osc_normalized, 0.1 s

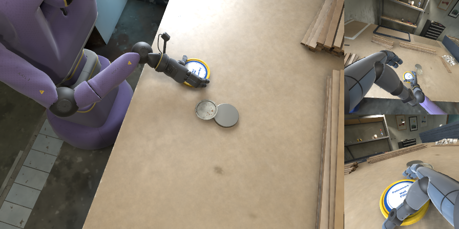R 659 -37 13, 60 53 -60, 71 -70 9, 83, tips 19 -28 93, 26 101 101, 7 101 101. L 467 126 390, 8 -78 -63, -93 -28 23, 83, tips 17 11 104, 26 -92 107, 7 -92 107. Camera 710 -523 776, -11 37 -92, 96 27 0

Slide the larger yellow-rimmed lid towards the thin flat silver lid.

[0.001, -0.022, 0.011, -0.042, -0.041, 0.015, -1.00, 0.000, 0.000, 0.000, 0.000, 0.000, 0.000, 0.000, 0.000, 0.000, 0.000, 0.000, 0.000, 0.000, 0.000, 0.000, -1.00, 0.000, 0.000, 0.000, 0.000, 0.000, 0.000, 0.000, 0.000, 0.000]
